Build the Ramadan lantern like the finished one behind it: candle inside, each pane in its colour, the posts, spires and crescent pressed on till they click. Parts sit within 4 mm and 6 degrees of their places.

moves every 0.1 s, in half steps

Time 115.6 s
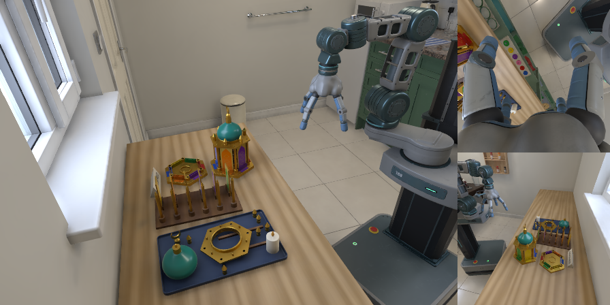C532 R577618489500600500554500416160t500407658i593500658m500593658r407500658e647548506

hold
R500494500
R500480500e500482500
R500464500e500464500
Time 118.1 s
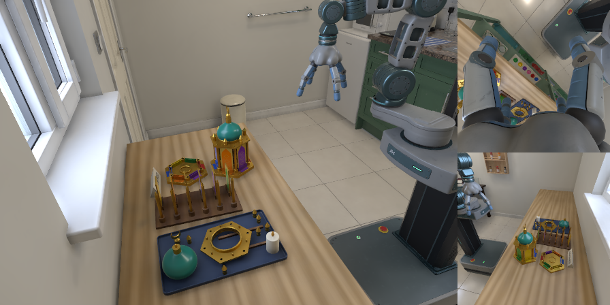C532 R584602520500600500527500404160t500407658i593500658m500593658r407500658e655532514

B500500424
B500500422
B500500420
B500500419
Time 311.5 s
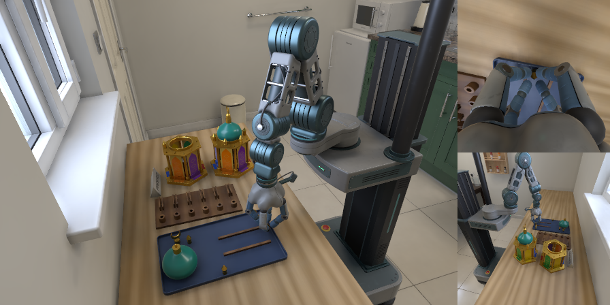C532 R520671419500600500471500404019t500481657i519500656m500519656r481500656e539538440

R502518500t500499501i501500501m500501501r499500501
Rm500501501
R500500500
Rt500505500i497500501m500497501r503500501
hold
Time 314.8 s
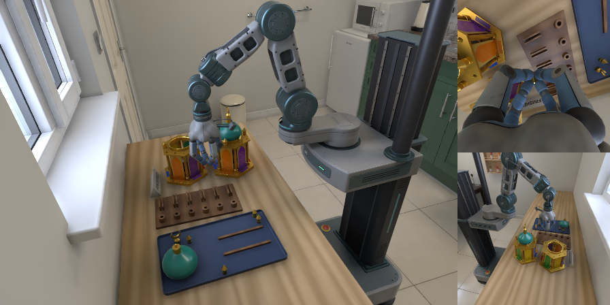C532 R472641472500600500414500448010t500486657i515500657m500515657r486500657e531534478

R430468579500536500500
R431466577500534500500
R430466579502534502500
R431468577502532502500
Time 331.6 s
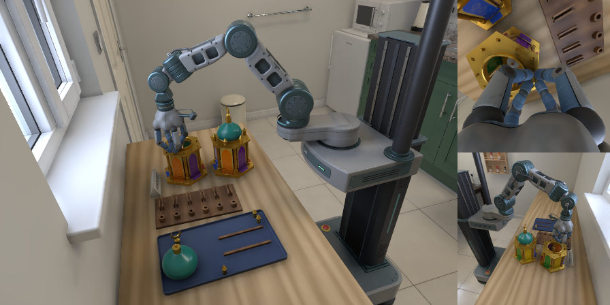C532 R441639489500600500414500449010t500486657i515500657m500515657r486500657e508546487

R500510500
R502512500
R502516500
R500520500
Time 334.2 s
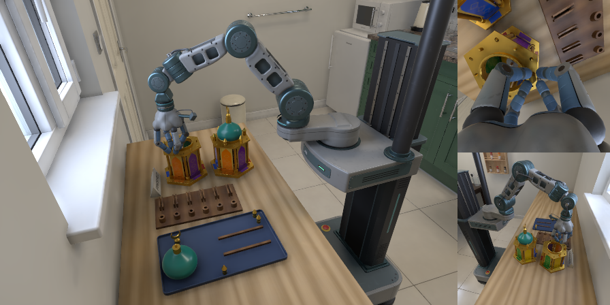C532 R441639488500600500414500449019t500482656i520500657m500520657r482500656e508546486

R500486502t500497501r497500501
R502462502t500496501r496500501
R508452496500498500500t500498500m500501500
R516458486i501500500r499500500
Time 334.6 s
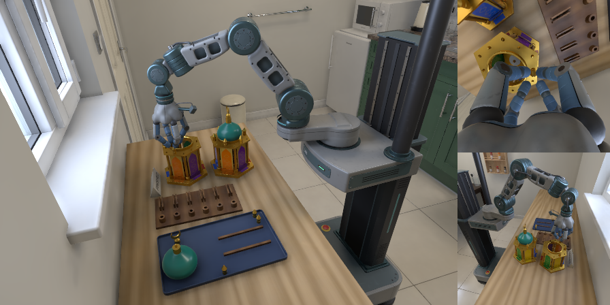C532 R442632488499600500414500449023t500478657i520500657m500520657r478500657e511545486

R535480469500494498500i502500500m500502500
R553502453500490498500t500500501i502500501
R569518441500486500500
R577526435500484500500
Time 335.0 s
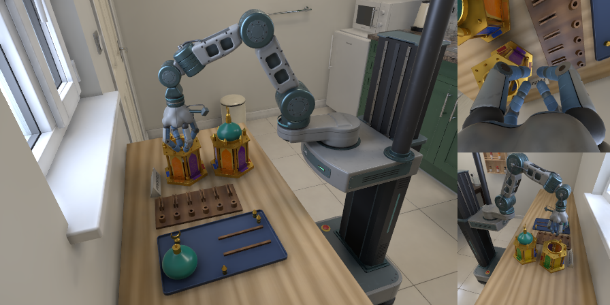C532 R454633478499600500418500442025t500478658i522500657m500522657r478500657e519539482

R579526433500480500500
R579526431500478498500
R579526431498476498500
R579526433498476498500
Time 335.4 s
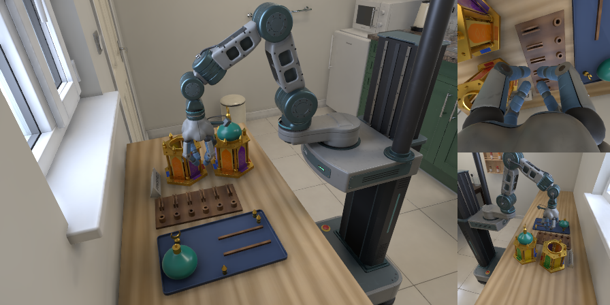C532 R472639464500600500429500429025t500478658i522500658m500522657r478500657e530535476

R581526434500476500500
R581526432500476500500
R579526431500476498500
R577526433500476498500
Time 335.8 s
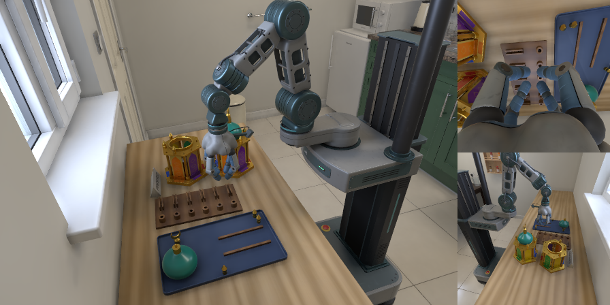C532 R489644449500600500443500418025t500478658i522500658m500522657r478500657e539533471

R579528433500478498500
R579526431500478500500
R579530433500480500500
R575538435498484500500
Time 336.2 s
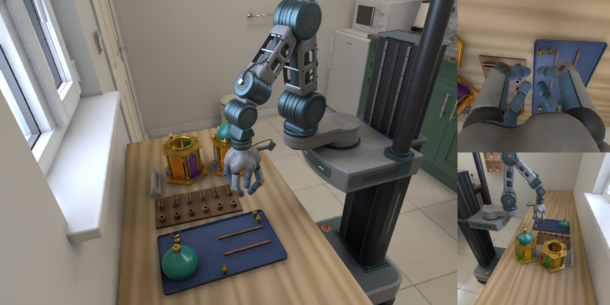C532 R506651435499600501456500410025t500478658i522500658m500522657r478500657e545532464

R563550447498488498500
R547560461500492498500e467512457
R528556479e457516467
R510542492498498500500e464516479
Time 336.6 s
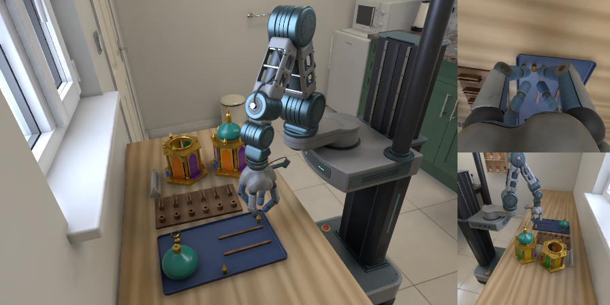C532 R515663428500600501461501408025t500478658i522500658m500522657r478500657e540535455

R502526498e474510490
R500516500e484508496
hold
hold
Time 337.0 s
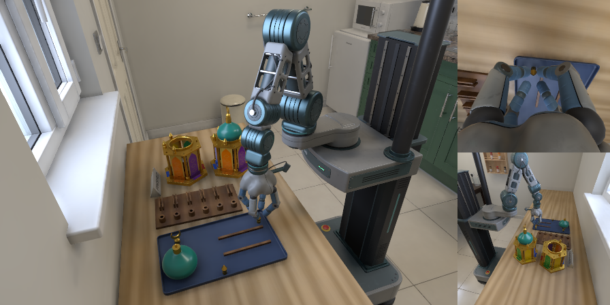C532 R515666428500600500461500408025t500478658i522500658m500522657r478500657e537536453

hold
hold
hold
R498516500t500501500i499500500
R496530500t500505498i494500497m500494498r505500498e474518484
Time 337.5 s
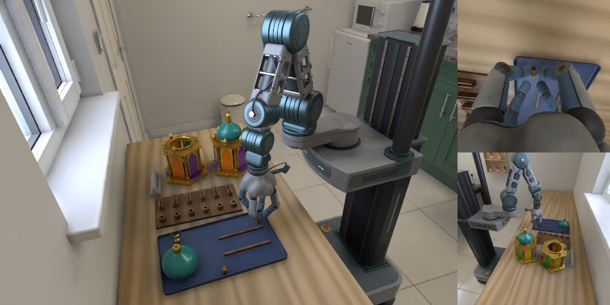C532 R515668428500600500461500408025t500479658i521500658m500522657r479500657e536537452

R496534500t500502500i498500500m500498500r502500500e472522483
R498528500t500504498i494500497m500494498r506500498e478520488
R500516500t500499501i502500501m500502501r498500501e488512494
Rm500501501r499500501e496504498
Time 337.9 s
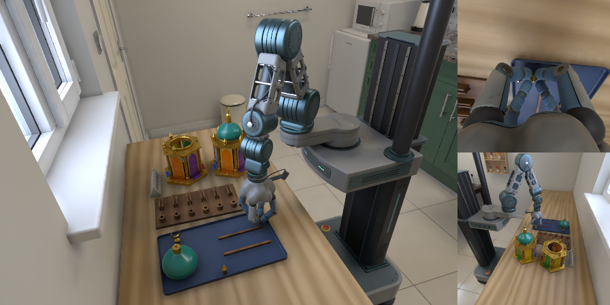C532 R514673428500600500461500408018t500481657i518500656m500518656r482500656e531541450

Ri503500502
R502500500t500504500i497500501m500497501r503500501
Rt500505500m500496500
R500500500t500505500i495500500m500495500r504500500
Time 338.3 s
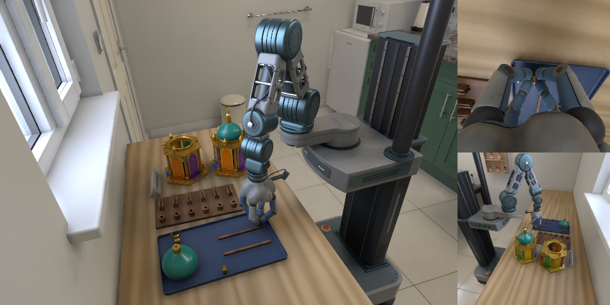C532 R515673428500600500461500408014t500484658i517500658m500517658r483500657e531541449

Rt500505500i495500500m500495500r505500500
Rt500500499i499500500m500499500r505500500
Rt500503498i496500498m500495498r504500498
Rt500508496i489500494m500488494r510500494
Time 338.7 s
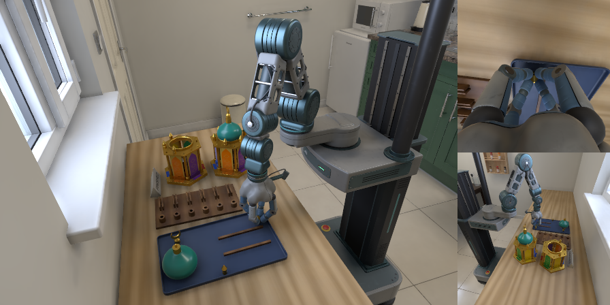C532 R514673428500600500461500408013t500485657i516500658m500516658r485500658e531540450

Rt500510495i486500492m500486492r512500492
Rt500509496r512500493
hold
hold
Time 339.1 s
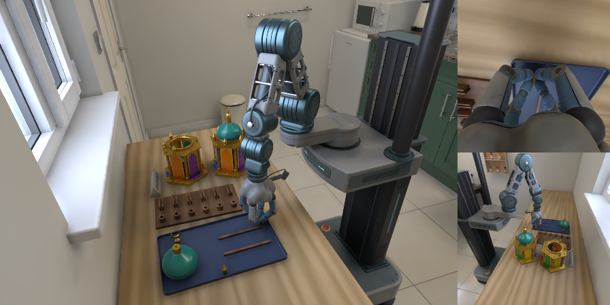C532 R514673428500600500461500408011t500486657i515500657m500516657r485500657e531541449

R500486500t500508496
R500470502e515488534
R494456510500502500500e519484556
R484450524500504500500e517484570
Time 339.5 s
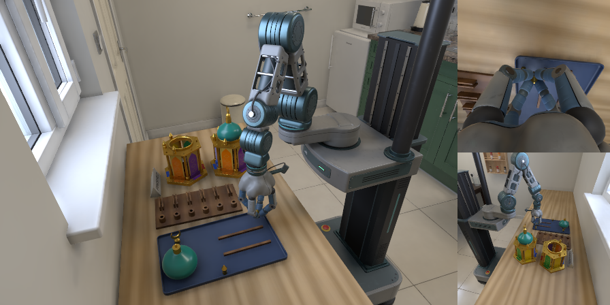C532 R513666429500600500460500408011t500486657i515500657m500516657r485500657e534538456

R467452545500508500500i487500493m500486493r512500494e508486584
R451458571500510500500t500510495i485500492m500484491r514500492e502490588
R440460585500514498500i484500491m500483491r515500492e500490584
R438460587500516498500
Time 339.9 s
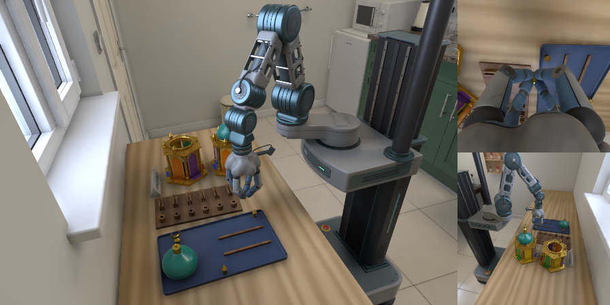C532 R503656444500600500453500412010t500486657i515500657m500515657r486500657e535535474

R438462587500518500500t500511494i482500490m500482490r516500491
R438462589500518500500
R438462587502520500500
R438460587502522500500
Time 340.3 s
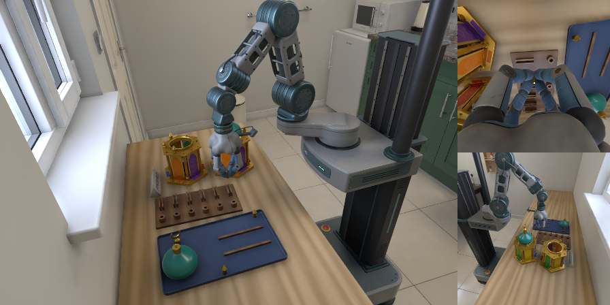C532 R489648463500600500441500420010t500486657i515500657m500515657r486500657e536534487

R438460587502522500500
R438462587500522500500
R438462587500522502500
R438462587502522502500
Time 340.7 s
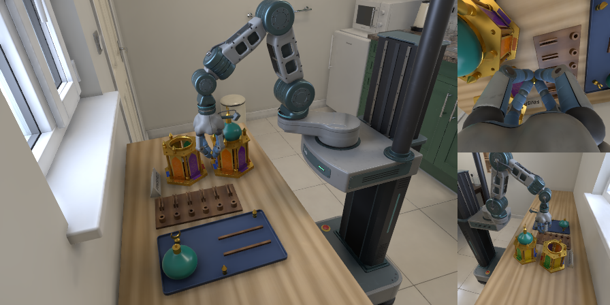C532 R476639481500600500428500430010t500486657i515500657m500515657r486500657e534534496

R440462587502520500500
R438462587500520500500
R438460589500518500500
R438462587502518500500
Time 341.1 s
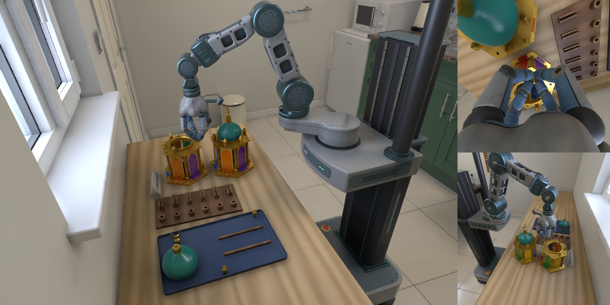C532 R463631500501600500419500441010t500486657i515500657m500515657r486500657e529536502

R438466587502516502500
R440474585500512502500
R451498573500508500500
R461524553500506500500
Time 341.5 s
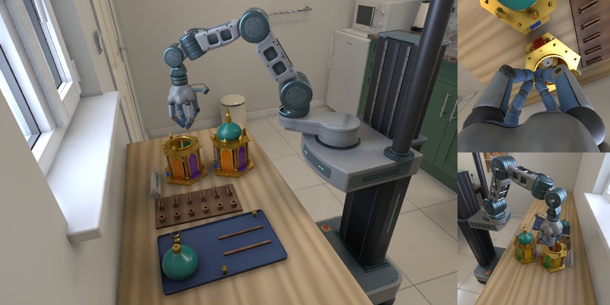C532 R451628517501600499414500448010t500486657i515500657m500515657r486500657e520541509

R477536528
R494536510502500502500
R500524500
R500514498
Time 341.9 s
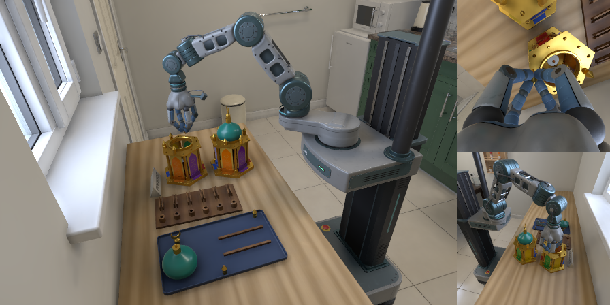C532 R449634519500600500414500449010t500486657i515500657m500515657r486500657e516544510

R500506498
hold
hold
Rt500510495m501481489
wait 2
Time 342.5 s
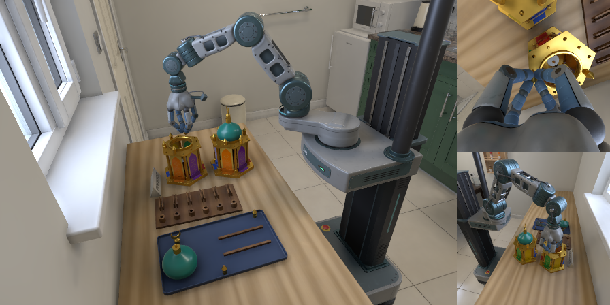C532 R449635519500600500414500449010t500486657i515500657m500515657r486500657e516544510

R500502502
R500504502
R502508504
R502510502
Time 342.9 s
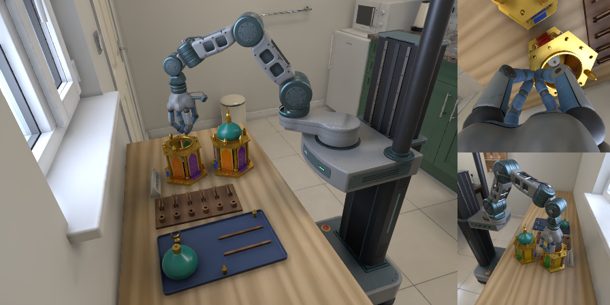C532 R449636519500600500414500449010t500486657i515500657m500515657r486500657e516544510

R500510500
R500510498
R500512500
R500512500
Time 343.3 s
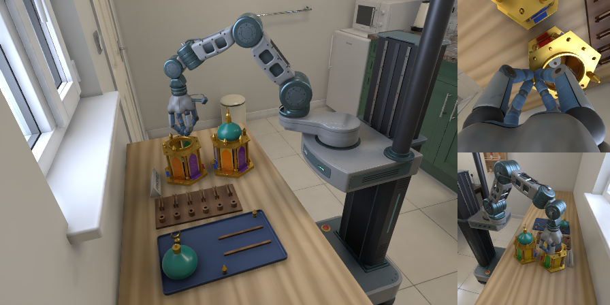C532 R449639519500600500414500449010t500486657i515500657m500515657r486500657e515545511

R500510500
R500510500
R500514500
R500516500
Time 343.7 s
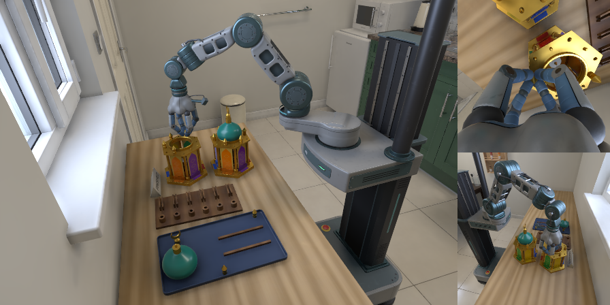C532 R449639519499600500414500449010t500486657i515500657m500515657r486500657e515545511

R502520500
R502524500
R500526500t500511494m500482491r516500491
R500530498
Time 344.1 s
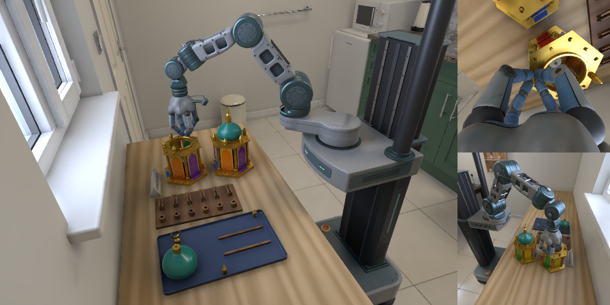C532 R449640520499600500414499449010t500486657i514500657m500515657r486500656e515545511

R500534498
R498502500500500498500
hold
hold
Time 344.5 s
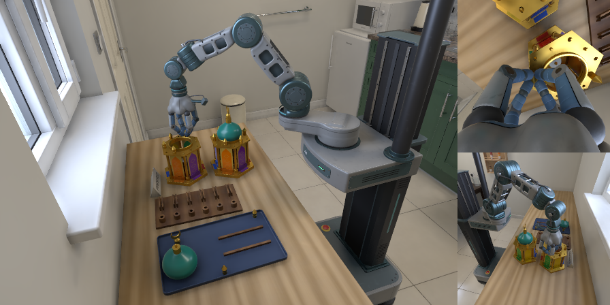C532 R449639520499600500414499449010t500486657i515500657m500515657r486500656e515545511

hold
hold
hold
R500500500
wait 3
Rt500508496i487500493m500487493r512500494
Rt500502499i496500498m500496498r503500498
Rt500499500i501500500m500501500r499500500
Rt500497500i504500500m500504500r497500500
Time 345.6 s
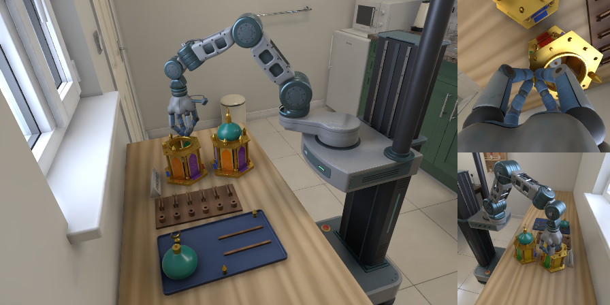C532 R449639520499600500414500449013t500485657i516500657m500516657r484500657e515545511

Rt500495500i506500500m500506500r495500500
Rt500493500i507500500m500506500r493500500
Rt500495501i507500501m500506501r495500501
Ri506500501m500506501
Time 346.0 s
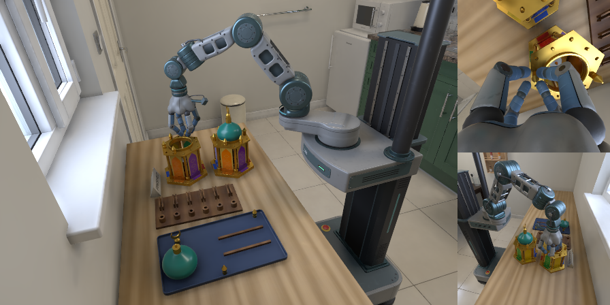C532 R449639520500600500414500449023t500478657i520500656m500520657r478500657e515545511

R500496498i506500501
R500472498i505500502m500505501
R504450494i502500501m500503501
R514448484500498500500i498500501m500499501
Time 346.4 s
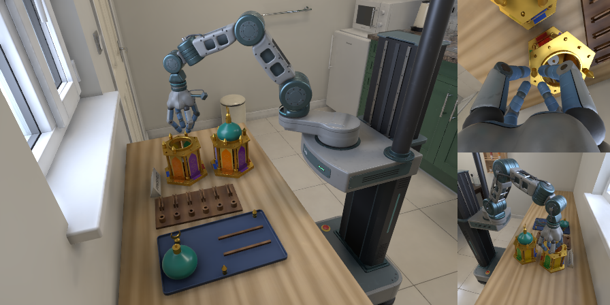C532 R450632519499600500414500449028t500478658i525500658m500525657r478500658e517544510

R525462466500496500500i497500500m500498500
R541480441500492498500m500497500
R556494421500490498500
R564502411500486500500
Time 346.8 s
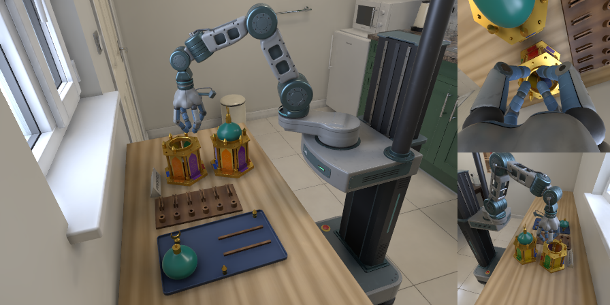C532 R459629505500600500417500444025t500478658i522500658m500522658r478500658e525538505

R566504407500484500500
R568510407498482498500
R566518409498482498500
R564528411500482498500
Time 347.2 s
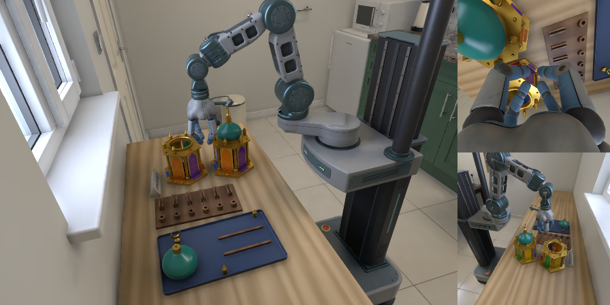C532 R474632486499600500426500433025t500478658i522500658m500522658r478500658e536534498

R564534413500480498500
R564540413498480500500
R562542415498480500500
R562544415500480498500
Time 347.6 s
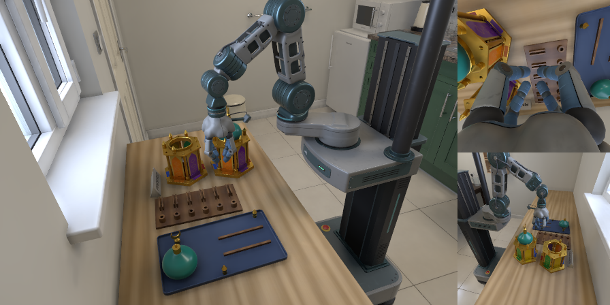C532 R487640468500600500436500423025t500478658i522500658m500522658r478500658e541532492

R560546415500480498500
R562546415500482500500
R562544415498482500500
R562544415498484500500e487508454
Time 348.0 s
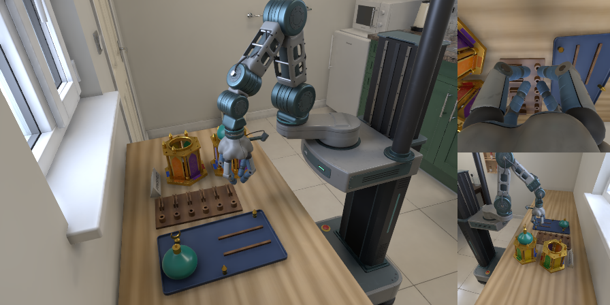C532 R501650449500600500448500415025t500478658i522500658m500522658r478500658e540533482

R558546417498486500500e481514454
R553550429500488500500e479518446
R543552441500492498500
R527548463498496498500
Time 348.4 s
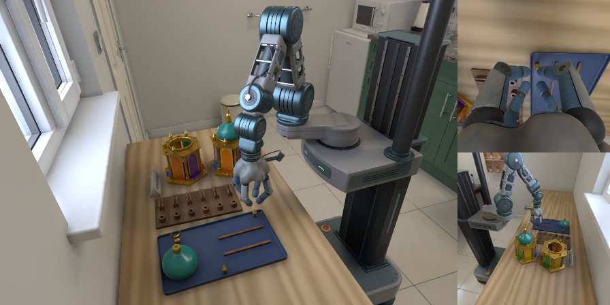C532 R511661435500600501454501411025t500478658i522500658m500522658r478500658e536536470

R512538484498498500500
R502522498
R500512500
hold
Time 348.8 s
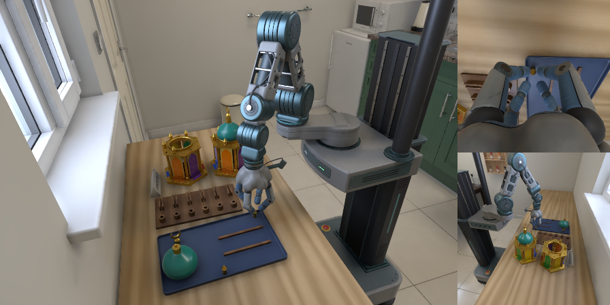C532 R512666434500600500454500411025t500478658i522500658m500522658r478500658e533538465

hold
hold
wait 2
R498514502t500502499i498500499m500498499r502500499
R496528502t500505498i493500497m500493497r507500497
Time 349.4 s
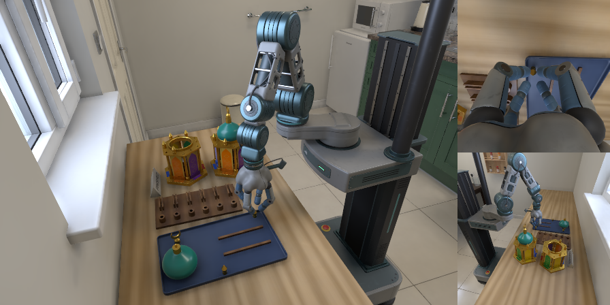C532 R512667434500600500454500411025t500478658i522500658m500522658r478500657e533539464

R498532502t500501500i499500500m500499500r501500500
R500528500t500504498i494500497m500494497r506500497
R500516500t500507497i489500495m500489495r511500495
R500506500t500499500i501500501m500502501r499500501
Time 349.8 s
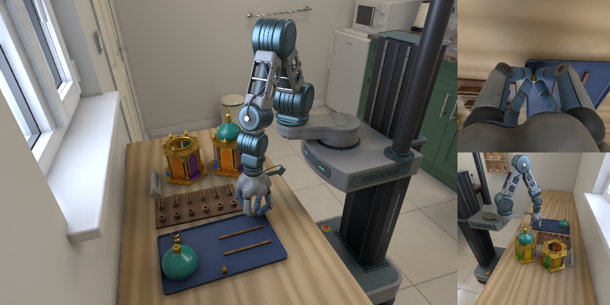C532 R512672435500600500454500411013t500483656i516500655m500515655r484500655e530542460

Rt500497502
Rt500497501i504500502m500504502r496500502
Rt500503499i496500498m500495498r504500498
Rt500505498i492500497m500492497r507500497
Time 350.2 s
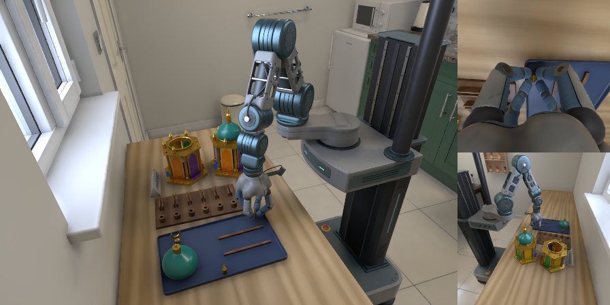C532 R512673435500600500454500411017t500482656i518500656m500518656r482500656e530542460

Rt500502501i498500501m500498501r502500501
Rt500497501i504500502m500504502r496500502
Rt500501499i498500499m500498499r502500499
Ri496500497m500496497r504500497
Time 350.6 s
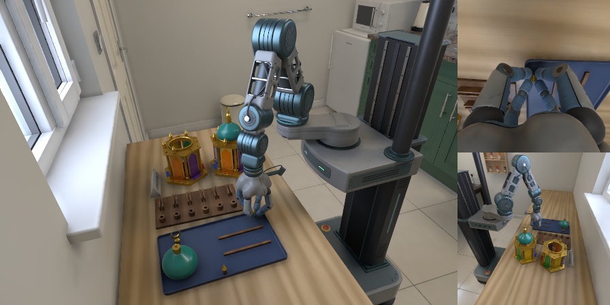C532 R512672435500600500454500411015t500482657i517500657m500516657r483500657e530542460

Rt500505498i492500497m500492497r507500497
Rr507500498
Ri496500499m500497499r504500499
Rm500497499
Rt500502500m500498499r503500499
Rt500501500i499500500m500499500r501500500
Rt500499500i501500500m500501500r499500500
Rt500497500i503500500m500503500r497500500
hold
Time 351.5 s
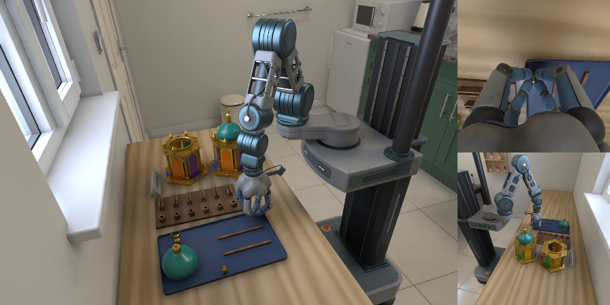C532 R512672435500600500454500411014t500483656i516500656m500515656r484500656e530542460

hold
Ri503500500m500503500r498500500
Rt500498501i503500501m500504501r497500501
Rt500497501i504500501m500504501r497500501
Rm500503501r497500501
R500502500t500504501i497500501m500497501r503500501
Rt500504501m500497501
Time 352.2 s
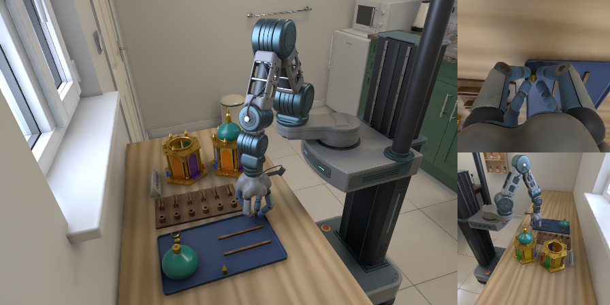C532 R512673435500600500454500411022t500479657i521500657m500520657r480500657e529542460

Rt500505500
Rt500506500i495500500m500495500r505500500
Rt500506500i495500500m500495500r505500500
Rt500501500i497500500m500499500r503500500
